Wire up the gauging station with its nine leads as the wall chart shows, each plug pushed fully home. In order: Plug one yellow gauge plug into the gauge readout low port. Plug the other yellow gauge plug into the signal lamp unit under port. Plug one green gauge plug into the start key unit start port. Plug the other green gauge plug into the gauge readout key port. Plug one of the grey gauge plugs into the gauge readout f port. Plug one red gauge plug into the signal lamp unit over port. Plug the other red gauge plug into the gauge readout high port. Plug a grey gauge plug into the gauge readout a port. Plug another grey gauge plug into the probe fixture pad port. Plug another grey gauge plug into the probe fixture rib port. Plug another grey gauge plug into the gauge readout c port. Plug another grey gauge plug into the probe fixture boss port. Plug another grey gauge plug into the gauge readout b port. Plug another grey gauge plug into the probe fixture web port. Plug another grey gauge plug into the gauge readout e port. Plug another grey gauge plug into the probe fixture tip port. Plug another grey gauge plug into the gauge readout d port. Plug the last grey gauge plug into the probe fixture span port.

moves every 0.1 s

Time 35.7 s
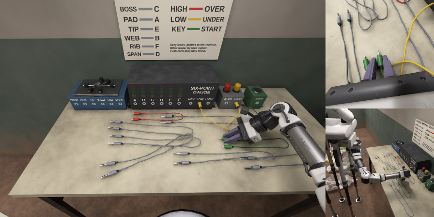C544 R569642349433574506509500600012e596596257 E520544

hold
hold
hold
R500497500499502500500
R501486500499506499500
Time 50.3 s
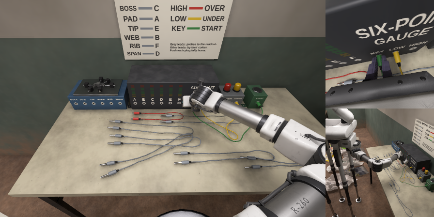C544 R537632395499575566600500501012e589575284 E520544

R500500503
hold
hold
R500500500500500500500
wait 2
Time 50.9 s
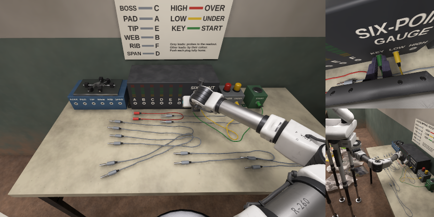C544 R537632395499575566600500501012e589575284 E520544

hold
R500501500500500500513
hold
hold
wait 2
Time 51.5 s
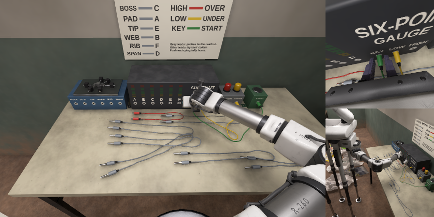C544 R537632395499575566600500501025e589576284 E520544

hold
R500496498501499500500
R499489492501496500500
R498485488501492500500
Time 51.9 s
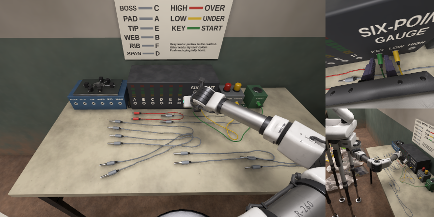C544 R537629393497574567600500505025e590575282 E520544

R497487488500487500500
R496491491499483500500
R495494493499480500500
R494495493500480500500
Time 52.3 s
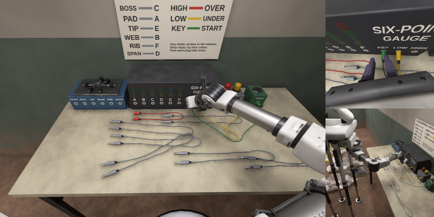C544 R535626390483574565597500526025e592571276 E520544

R492496493500480500500
R491496494500480500500
R490497495499480500500
R489499495499481500500
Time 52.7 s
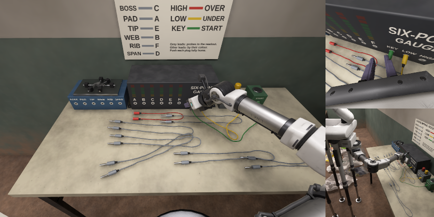C544 R531624387463574556584500555025e593572274 E520544

R488500496500481500500
R488501497500480500500
R488501498500480500500
R489502498500480500500
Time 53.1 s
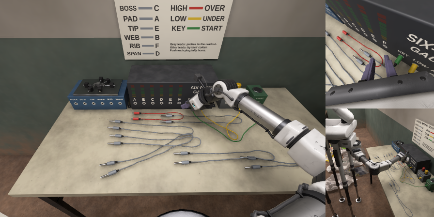C544 R526624385449574544565500576025e592579277 E520544

R489503498500480500500
R489504498499481500500
R489504498499481499500
R491505498500481499500
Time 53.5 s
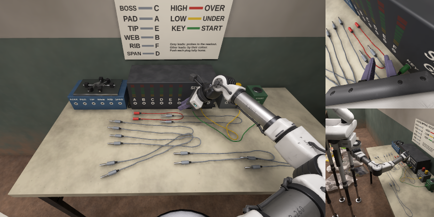C544 R522626384439574528542500591025e589585283 E520544

R491506499500481500500
R492507500500482500500
R493508500500486500500
R496507500500491500500
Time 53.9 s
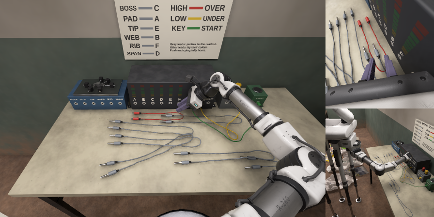C544 R519629384434574514520499598025e585589290 E520544

R498504500
hold
hold
R486509500
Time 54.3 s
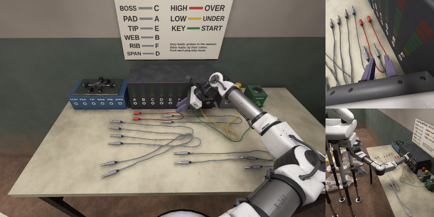C544 R518629384434574513518499598025e584590292 E520544

R473518500499500499500
R473523500
R484522501
R494518500
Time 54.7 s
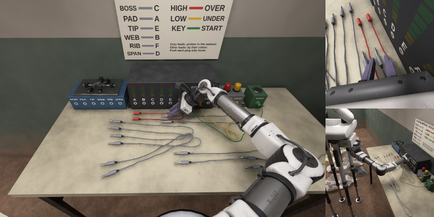C544 R509638384435575512518500598025e582593295 E520544

R498513500
hold
R500502500
hold
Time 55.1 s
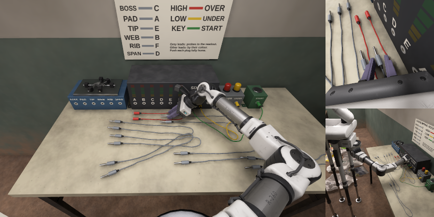C544 R509641384434575512518500598025e582595295 E520544

hold
hold
R500501500500500500475
hold
hold
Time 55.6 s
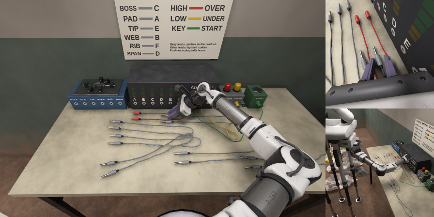C544 R509641384434574512518500598025e582595295 E520544

hold
hold
hold
R500499500
R500493500500504500500
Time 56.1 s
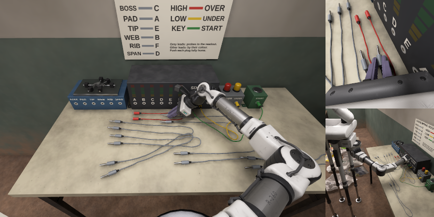C544 R509641384434575512518500598012e582595295 E520544

R500487501501509500500
R501484501501515500500
R501486500500518501500
R501487500500519501500
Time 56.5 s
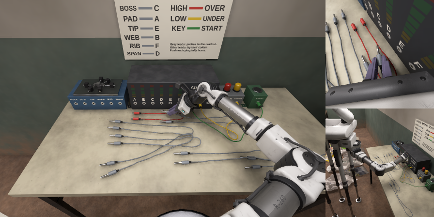C544 R509635385438575524536500593012e585590290 E520544

R502487499501519501500
R503486499501520500500
R504487498500520500500
R505488497500519500500
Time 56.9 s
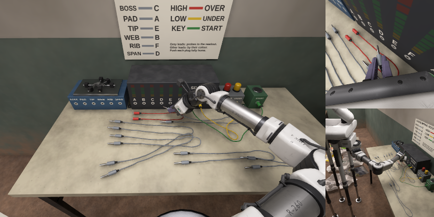C544 R510630384447574541561500579012e589581285 E520544

R506489496501519501500
R508491495501520501500
R509493494500520500500
R510495494500520500500
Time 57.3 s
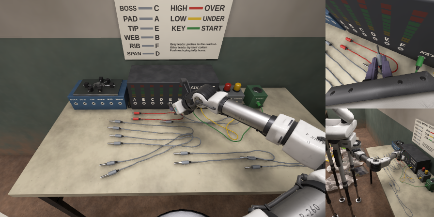C544 R513626382460574554581500559012e591571280 E520544

R511498493500520500500
R512500493501520500500
R512502494501520500500
R512504496500520501500
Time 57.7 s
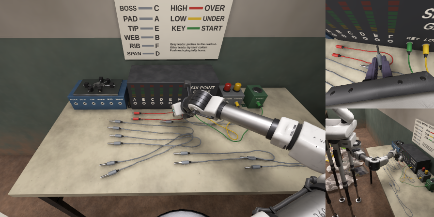C544 R518626380475574563593499538012e592569277 E520544

R511506499500519501500
R509507503501519500500
R506508507501518500500
R504509510500513500500
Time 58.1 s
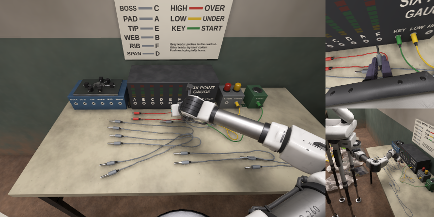C544 R522629380495573568600500508012e591574280 E520544

R502510511500507500500
R501507507
hold
hold
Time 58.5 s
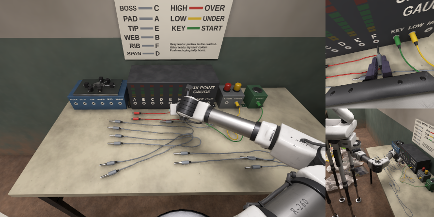C544 R523632383499573568600500502012e589577284 E520544

hold
R499500503499500500500
R499500506499501500500
R499501507498501500500
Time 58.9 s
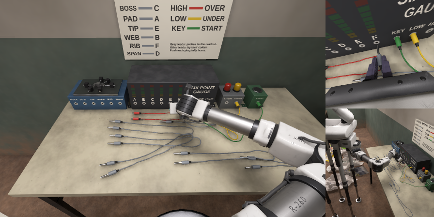C544 R522632384499574567600500501012e589576285 E520544

R499501507
R499500508
R500500510
R500500510
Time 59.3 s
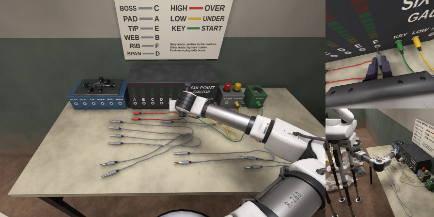C544 R522632388500575566600500501012e587576288 E520544

R500500510
R500500511
R500499510
R500500508
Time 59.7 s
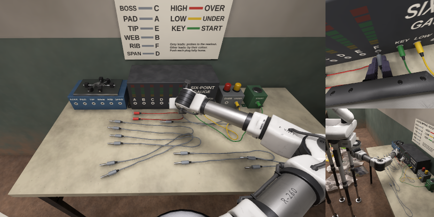C544 R522632392499575566600500501012e586577291 E520544

hold
hold
R500500509
R500501513
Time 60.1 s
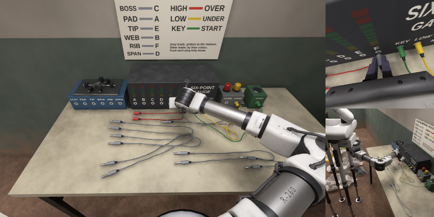C544 R522632392499576565600500501012e585577291 E520544

R500501515
R500502513e494498509
R500502510e497498508
R500501511e496501506
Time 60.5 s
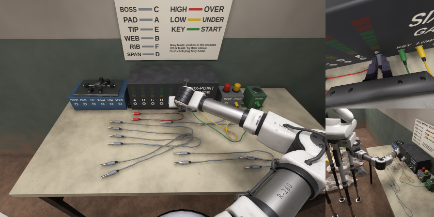C544 R522632395500576565600500501012e584576294 E520544

R500501507
R500501503
R500500502
hold
hold
R500500500500500500500
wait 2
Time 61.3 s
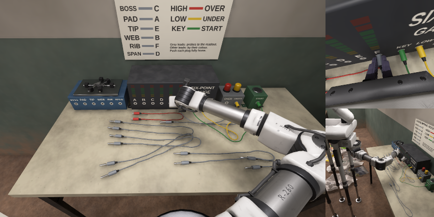C544 R522632394500576565600500501012e585576293 E520544

hold
R500500500500500500520
hold
hold
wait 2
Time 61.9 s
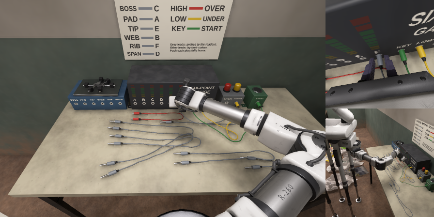C544 R522632394499576565600500501032e584576293 E520544

hold
R499497497501499500500
R496488489501497500500
R490481483501492500500
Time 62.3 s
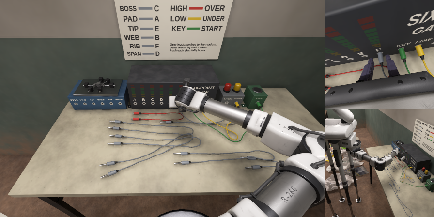C544 R521631392498575566600500502032e585575291 E520544

R481482483500486499500
R472489487499482500500
R467494491499480500500
R466497494500480500500
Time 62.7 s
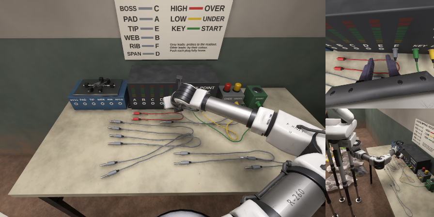C544 R509625386481575563596499529032e586571289 E520544

R465499495500480500500
R464500497500480501500
R465501498500479501500
R465502498500479500500
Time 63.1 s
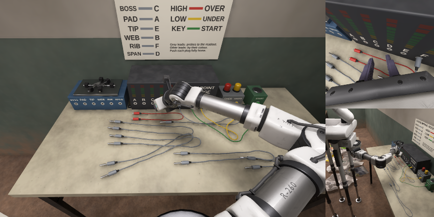C544 R495624385463575556583500556032e584571293 E520544

R465503497500480500500
R465504498500480500500
R467506499500480500500
R470508500500482500500
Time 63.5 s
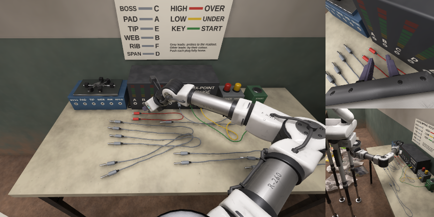C544 R481626384449575543564499577032e579574300 E520544

R477511502500486500500
R485511503500490500500
hold
hold
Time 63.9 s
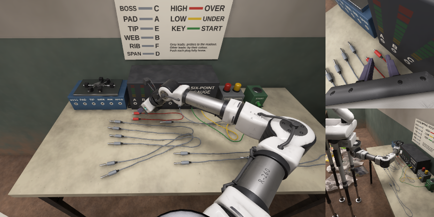C544 R475630385444574537554499584032e575578305 E520544

hold
R500500500
R497502501501499500500
R492505503503495498500
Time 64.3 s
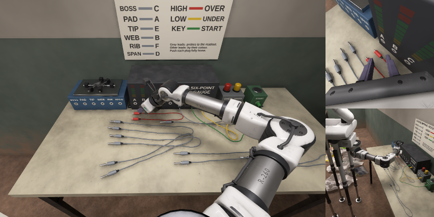C544 R474630385444574537554498584032e575579305 E520544

R487509505505491497500
R483512506507488496500
R484514506507489497500
R489516506504493498500
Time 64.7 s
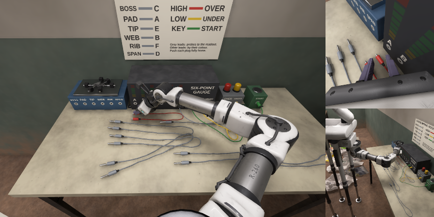C544 R469635388442574535541489590032e571582310 E520544

R494516506502497499500
R497512504
R499507501
R500505500
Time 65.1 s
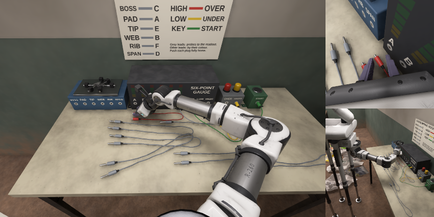C544 R467640389442574535539487591032e569585311 E520544

R500504500
R500503500
hold
hold
R500501500500500500468
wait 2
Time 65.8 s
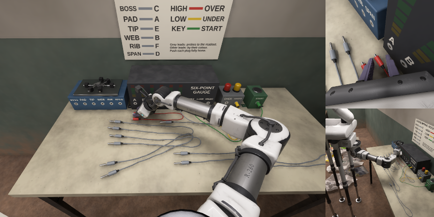C544 R467641389442573535539487591032e569586311 E520544

hold
hold
hold
R501495500500501500500
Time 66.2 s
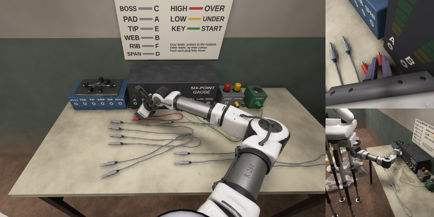C544 R467641389442574535539487591012e569586311 E520544

R504480500499504500500
R511467500499508500500
R526464498499512501500
R540472498499514501500
